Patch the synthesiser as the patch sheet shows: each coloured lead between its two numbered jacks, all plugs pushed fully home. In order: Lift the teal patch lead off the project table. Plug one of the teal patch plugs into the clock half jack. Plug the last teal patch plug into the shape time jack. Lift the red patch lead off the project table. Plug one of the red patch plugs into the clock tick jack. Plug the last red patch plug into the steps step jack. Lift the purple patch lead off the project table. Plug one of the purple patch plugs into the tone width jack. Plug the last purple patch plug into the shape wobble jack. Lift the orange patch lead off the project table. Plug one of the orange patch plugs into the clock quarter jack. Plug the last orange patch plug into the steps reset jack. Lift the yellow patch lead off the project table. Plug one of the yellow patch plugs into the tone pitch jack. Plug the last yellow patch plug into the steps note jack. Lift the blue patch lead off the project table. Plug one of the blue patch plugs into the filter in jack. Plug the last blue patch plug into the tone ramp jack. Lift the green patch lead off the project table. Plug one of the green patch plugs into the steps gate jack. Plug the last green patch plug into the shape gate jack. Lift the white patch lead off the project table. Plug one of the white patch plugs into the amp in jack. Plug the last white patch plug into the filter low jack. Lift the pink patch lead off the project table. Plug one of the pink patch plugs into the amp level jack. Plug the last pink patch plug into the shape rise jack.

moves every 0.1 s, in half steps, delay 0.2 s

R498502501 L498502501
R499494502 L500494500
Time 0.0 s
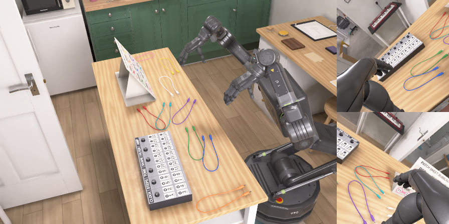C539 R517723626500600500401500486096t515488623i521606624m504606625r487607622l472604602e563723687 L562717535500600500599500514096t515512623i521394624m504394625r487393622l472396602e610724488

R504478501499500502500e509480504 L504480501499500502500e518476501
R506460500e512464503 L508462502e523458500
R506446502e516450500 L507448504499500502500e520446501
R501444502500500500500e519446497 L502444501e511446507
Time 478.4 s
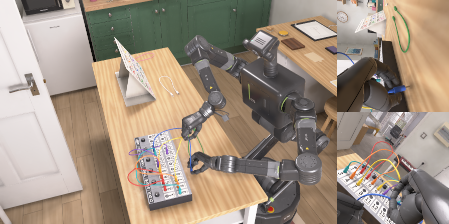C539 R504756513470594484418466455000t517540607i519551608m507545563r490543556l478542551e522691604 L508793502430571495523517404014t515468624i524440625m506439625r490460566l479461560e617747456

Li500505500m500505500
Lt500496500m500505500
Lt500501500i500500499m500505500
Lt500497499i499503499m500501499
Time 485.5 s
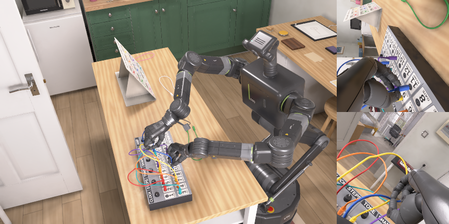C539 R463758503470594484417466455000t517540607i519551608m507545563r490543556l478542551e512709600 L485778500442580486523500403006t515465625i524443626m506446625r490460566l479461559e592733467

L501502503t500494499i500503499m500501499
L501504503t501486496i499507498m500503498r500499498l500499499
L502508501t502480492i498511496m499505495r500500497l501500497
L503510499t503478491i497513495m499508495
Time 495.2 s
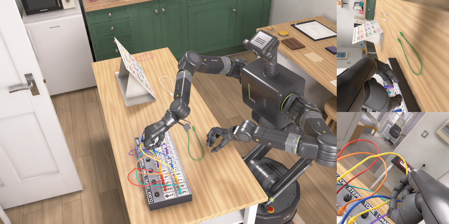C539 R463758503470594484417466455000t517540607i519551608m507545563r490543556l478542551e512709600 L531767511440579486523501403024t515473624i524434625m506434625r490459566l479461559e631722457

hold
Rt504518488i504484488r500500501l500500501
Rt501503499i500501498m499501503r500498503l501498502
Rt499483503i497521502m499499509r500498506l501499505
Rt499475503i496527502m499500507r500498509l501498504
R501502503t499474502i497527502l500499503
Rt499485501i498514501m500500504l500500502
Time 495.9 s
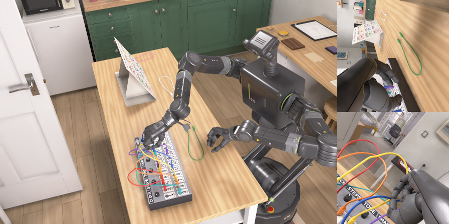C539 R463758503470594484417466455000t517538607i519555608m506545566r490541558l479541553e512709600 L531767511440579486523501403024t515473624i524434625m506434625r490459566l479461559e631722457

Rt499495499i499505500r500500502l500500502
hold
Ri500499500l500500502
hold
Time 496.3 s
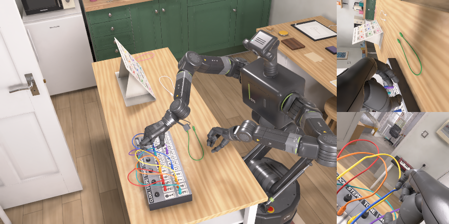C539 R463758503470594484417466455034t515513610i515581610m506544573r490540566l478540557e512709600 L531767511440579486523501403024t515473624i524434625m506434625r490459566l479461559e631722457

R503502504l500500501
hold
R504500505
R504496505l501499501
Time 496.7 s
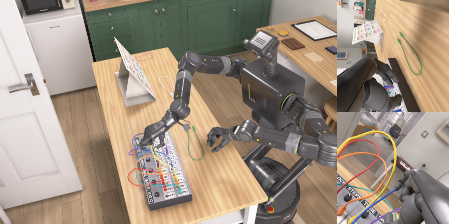C539 R463758503470594484417466455034t515513609i515580610m506544574r490540566l478540559e512709600 L531767511440579486523501403024t515473624i524434625m506434625r490459566l479461559e631722457

R506492506
R506488506
R506486506
R506486506
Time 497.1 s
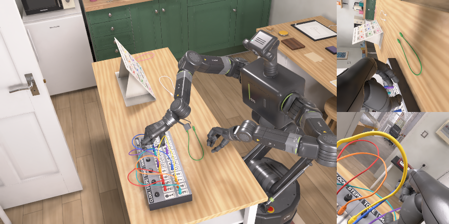C539 R464757503470594484417466455034t515513609i515580610m506544574r490540566l479539559e512708600 L531767511440579486523501403024t515473624i524434625m506434625r490459566l479461559e631722457

R508484507
R509480509
R517470516503500495500
R525458525508500486500
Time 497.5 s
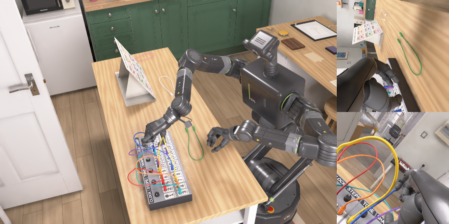C539 R465754504470594484417466455034t515513609i515580610m506544574r490540566l479539560e512707601 L531767511440579486523501403024t515473624i524434625m506434625r490459566l479461559e631722457

R531448531509500482500
R532446533508500481500
R536450535509500480500
R540454540513500475500e513472514
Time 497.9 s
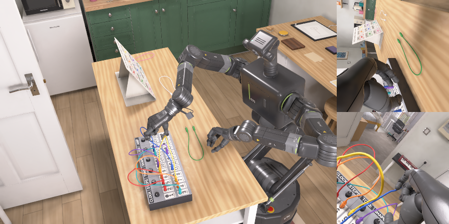C539 R470745509479597488415476454034t515513609i515580610m506544574r490540566l479539560e513701606 L531767511440579486523501403024t515473624i524434625m506434625r490459566l479461559e631722457

R542450541513500475500
R541444538511500479500
R533438531509500484500
R524430520
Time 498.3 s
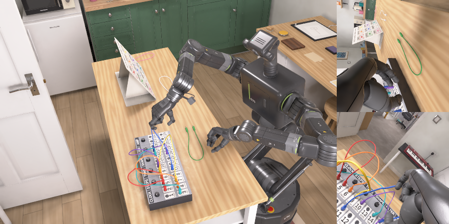C539 R478736516493600496412492453034t515513609i515580610m506544574r490540566l479539560e515697609 L531767511440579486523501403024t515473624i524434625m506434625r490459566l479461559e631722457

R515442510
R507470504
hold
hold
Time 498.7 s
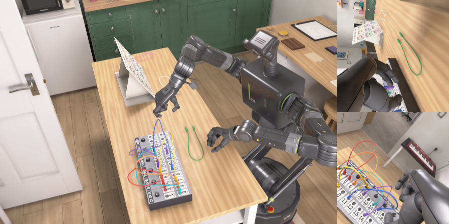C539 R483722520500600499412499452034t515513609i515580610m506544574r490540566l479539560e518692609 L531767511440579486523501403024t515473624i524434625m506434625r490459566l479461559e631722457

R500500504
hold
hold
hold
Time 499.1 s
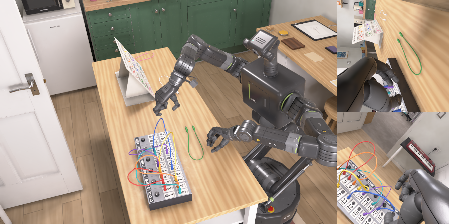C539 R483721520500600500412500452034t515513609i515580610m506544574r490540566l479539560e519692609 L531767511440579486523501403024t515473624i524434625m506434625r490459566l479461559e631722457

R516504509500506500500t502505497i501496497e509488505 L486490483500502500500
R533508515498512499500t502511497i501490497 L472476464500506500500
R549516522497520501500t502512498i502489498 L460462444499508502500
R561530526497524501500t501511499i501490499 L456452433499510502500e478502502
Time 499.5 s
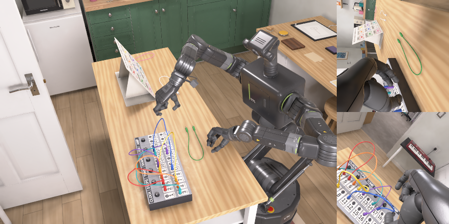C539 R484722521500600500411500454033t515514609i515579610m506544574r490540566l479539560e519691609 L530766509440579487523501403024t515473624i524434625m506434625r490459566l479461559e631722456

R569550528498526499500t501508500i501495500 L465448431499512502500e479498500
R569570528496526498500i501495500 L479448438499512502500e486496501
R564584528496526498500 L494452449499510502500
R557588524498524499500t500497499i501493498m500500499r500500499l500500499e503498495 L506456460499508502500
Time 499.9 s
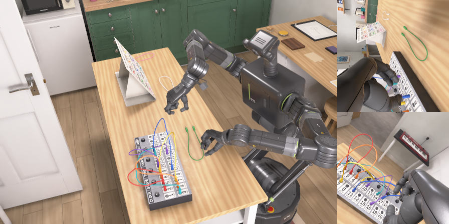C539 R496727525499600497405499468013t517528606i517567608m506544574r490540566l479539560e521688614 L523757496438578491516501401024t515473624i524434625m506434625r490459566l479461559e627724456

R550592520499520497500t500496500i500498500m500499500r500501500l500500501e504500484 L515462467499508502500
R547594518499518497500t500500499i500499500l500500501 L521466470499506502500
R544598519498516499500t501508497i501494497m500500499r500501498l500500499 L527468476497506501500
R541600517498516499500t500501500i500501500m500501500r500499500l500500499 L531470480498506499500
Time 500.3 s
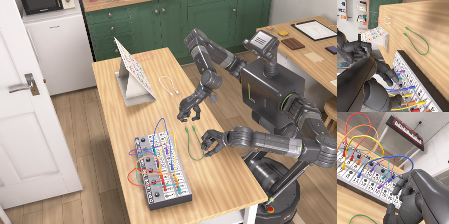C539 R508745530499600495401499485010t517528606i518562607m506544574r490540566l479539559e521687614 L523747487437577495508501400024t515473624i524434625m506434625r490459566l479461559e627723457

R539600516498516499500t500501500i500499500r500499500e495522463 L534472484500506500500
R534600516498514499500t500498502i499504502m500500501r500500501l500500501e497524460 L536474488500506500500
R535602515498512499500t500500501e496528457 L540474490500506500500
R533600515498512499500e485548456 L541476492499506502500
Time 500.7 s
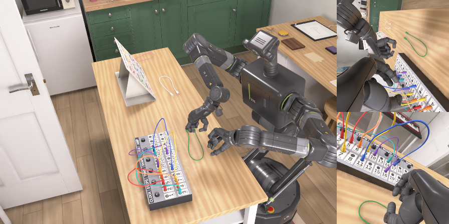C539 R517768533499600494400499498007t518530606i518561607m506544574r490540566l479539559e520692606 L530740481436577498503501400024t515473624i524434625m506434625r490459566l479461559e633723456

R526580512498510499500e479558464 L532482495
R518556509498508499500e482544479 L522488498
R510528507 L511492501
R504510505
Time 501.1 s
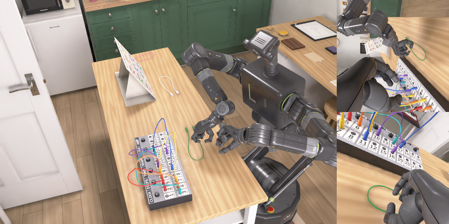C539 R523785536499600493400500505008t518531606i518563608m506543574r490540566l478539560e517700599 L537736480435576500500500400024t515473624i524434625m506434625r490459566l479461559e637723456

L503502504500502500500
L501502503
hold
hold
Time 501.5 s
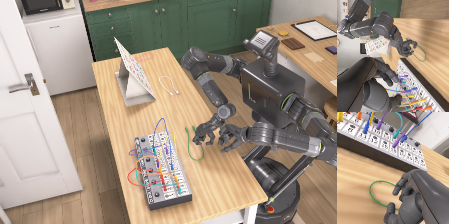C539 R524789536499600493400500507008t518531606i518563608m506543574r490540566l478539560e516703598 L538735479435576500500500400024t515473624i524434625m506434625r490459566l479461559e638723456

hold
R499522502500498500500e488524498
R496542503500496500500e474552497
R496558503500496500500e468572496 Le496500500
